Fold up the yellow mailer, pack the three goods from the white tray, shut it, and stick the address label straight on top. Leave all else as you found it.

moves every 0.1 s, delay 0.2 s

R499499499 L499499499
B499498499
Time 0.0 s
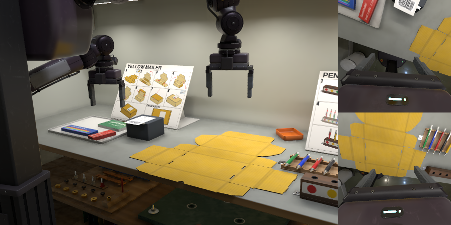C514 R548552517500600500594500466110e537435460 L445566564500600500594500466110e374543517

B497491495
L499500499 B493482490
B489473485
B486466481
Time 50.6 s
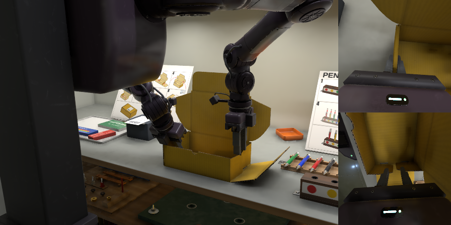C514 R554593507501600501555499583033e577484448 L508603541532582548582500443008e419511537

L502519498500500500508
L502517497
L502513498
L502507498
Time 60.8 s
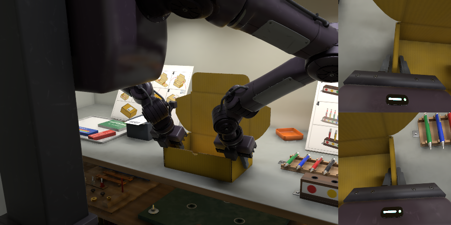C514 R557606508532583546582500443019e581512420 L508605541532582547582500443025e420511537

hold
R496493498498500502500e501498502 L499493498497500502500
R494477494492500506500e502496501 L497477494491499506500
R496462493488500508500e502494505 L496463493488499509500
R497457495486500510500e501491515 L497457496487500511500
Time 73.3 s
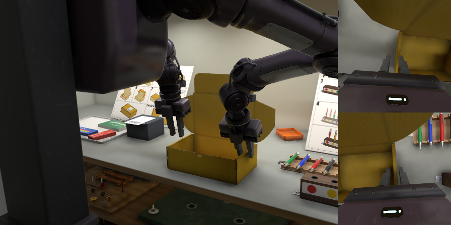C514 R558591503520593531584500445024e583509418 L507588536512598517583500445025e428505540

R506508493489500508500 L499509499499500501500
R502511497494500505500 L499512499498500502500
R499512498497500502500 L499512499
R500515498 L498515500499500501500
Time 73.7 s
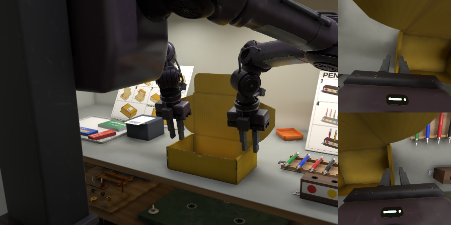C514 R561591501510598516583501445024e582508423 L507591536510598515583500444024e429506539

R500516498 L498516500
hold
L498515500
hold
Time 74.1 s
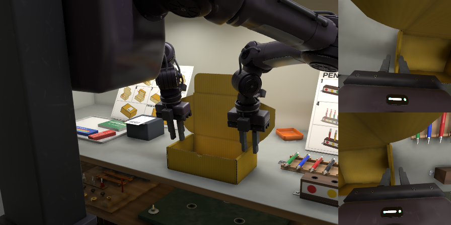C514 R561591501509598516583501444024e582508423 L507591536511598515583499444024e429507539

hold
R498495493 L492493497500501502500e497494503
R499476489e509479499 L485474497500502502500e493476510
R509460488497496500500e514461499 L476463508499504502500e484460514
R518457484494491502500e513454498 L464464517497507504500e475454513
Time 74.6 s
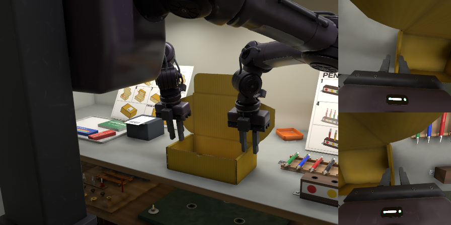C514 R560591500509599515583501445024e582508423 L506590536510599513583499444025e429506539

R523459484493489503500e510454498 L459469523496509504500e470454509
R527462487493489504500e507456499 L460472526496509504500e470458504
R530464488493490504500e504458500 L462473527496508504500e473464501
R528467489494491503500e501463501 L463474527496508505500e475466497
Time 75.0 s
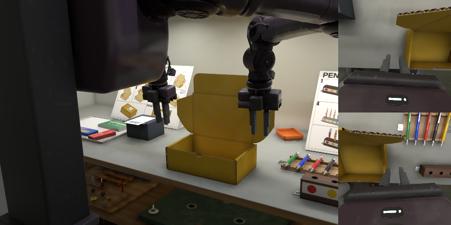C514 R569572494504600507590499456024e588485421 L491575544507599508576500435025e414483544

R517479493496494502500e500478503 L462474527496509505500e478466495
L464475524496508504500e482471494
R499499498 L477485514498505502500e492484496
L492495504e501493499
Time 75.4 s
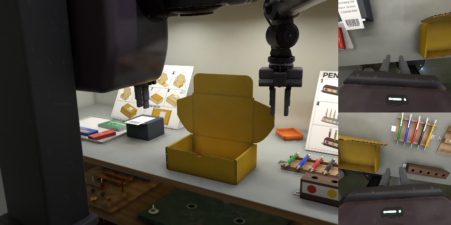C514 R579561491500600500594500466024e589475420 L476564554502600502568500427025e405472542

L499500499500500501500e505499501
hold
hold
hold
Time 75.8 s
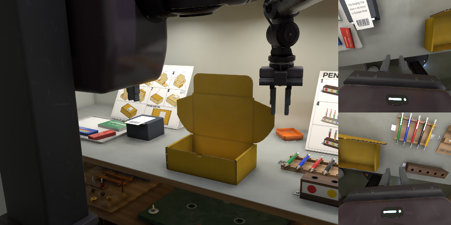C514 R579561491500600500594500466024e589475420 L470561557500600500565500424025e402467541

hold
hold
hold
hold
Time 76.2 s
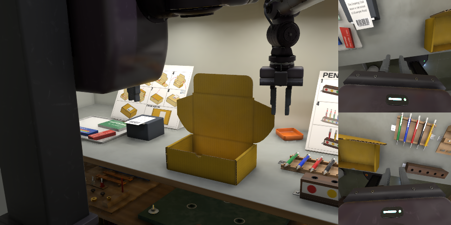C514 R579561491500600500594500466024e589475420 L470561557500600500565500424025e402468541

B500503496
L500499499 B501512486
B502525473
B502537460
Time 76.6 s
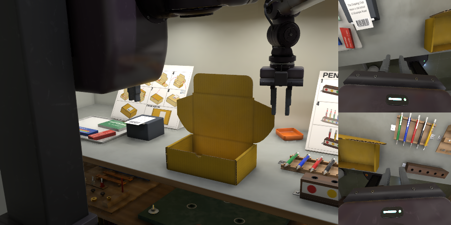C514 R579561490500600500593500464024e587475419 L472560558500600500563500423025e403468543

B503546450
B504552443
R498499500 B505554441
B505552443
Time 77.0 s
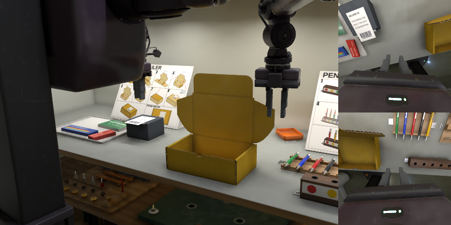C514 R572561485500600500587500451024e571475414 L476561568500600500552500414025e406468563

B505546449
B503538458
B502527469
B501515483
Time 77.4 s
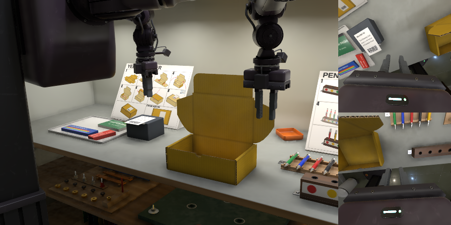C514 R565561481500600500579500438024e552475410 L483561578500600500537500407025e414468583

hold
hold
hold
hold
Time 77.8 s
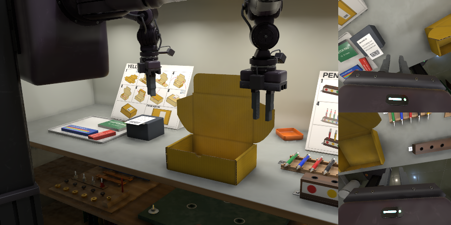C514 R564561479500600500577500436024e549475409 L485561579500600500535500406025e416467587

hold
hold
hold
hold
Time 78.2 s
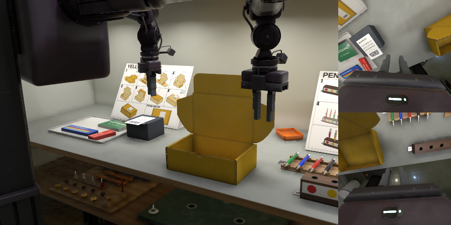C514 R564561479500600500577500436024e549475409 L485561579500600500535500406025e415468587

hold
L490506515501507500540
L480512532503515499540
L476515538503517499540
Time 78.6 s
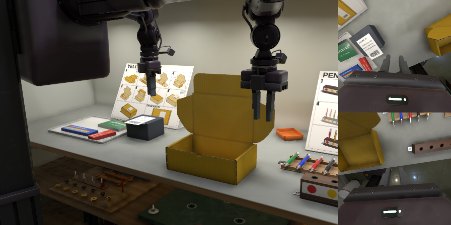C514 R564561479500600500577500436024e549475409 L483562581500600501531501405025e414468587

L476515538503517499540
L476515538503517499540e482504500
L477514537503517499540
L479513536504518499540e483511500
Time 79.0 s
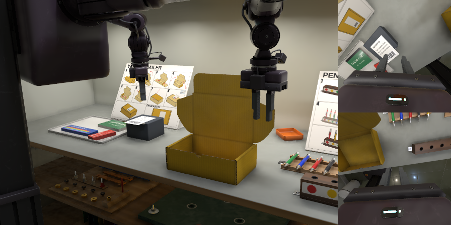C514 R564561479500600500577500436024e549475409 L472569598502600505505504400053e403471587

L478514536504518499540e483511499
L476515537503517499540e487513499
L477514537503517499539
L477514536504517500500
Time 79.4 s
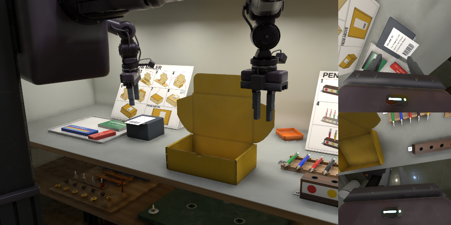C514 R564561479500600500577500436024e549475409 L462575614505600508478509403086e395476586

L478514536504517500500
L478514536503517499500
L478514535503517499500
L478516534504517499500
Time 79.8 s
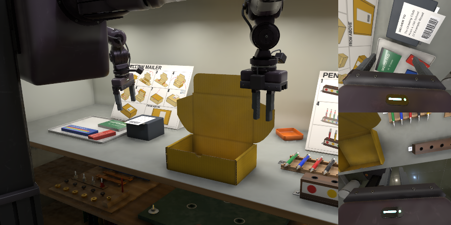C514 R564561479500600500577500436024e549475409 L452582630508599511454513412110e391478585

L479520532503516499500
L481527529502510499500
L484530524e520520502
L490520512e513517501
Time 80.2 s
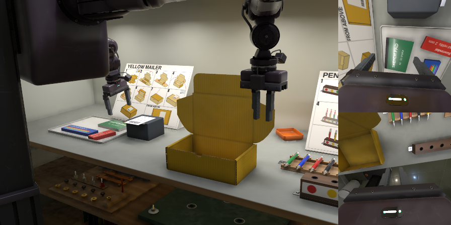C514 R564561479500600500577500436024e549475409 L442592645511599512436517425110e395482586

L496506502
hold
hold
hold
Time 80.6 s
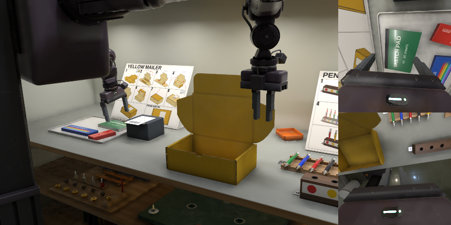C514 R564561479500600500577500436024e549475409 L439598648512598513436517425110e397486586

hold
hold
L501499498
hold
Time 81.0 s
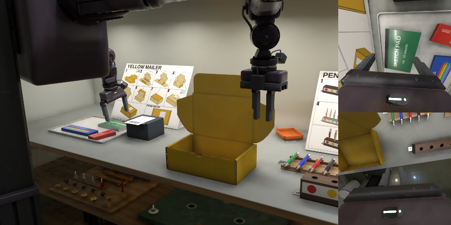C514 R564561479500600500577500436024e549475409 L439598648512598513436517425110e397486586

hold
hold
L500507501
L502515504
